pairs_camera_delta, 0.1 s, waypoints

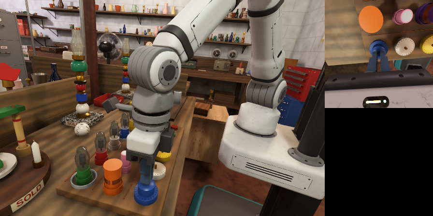R -33 144 356, -9 93 35, 25 -32 92, 7. Camera 340, 9 -93 -35

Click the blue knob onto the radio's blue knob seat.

position x=+0 y=+1 z=+0 rotation rx=+0.0 ry=+0.1 rz=-0.2 grip=+40
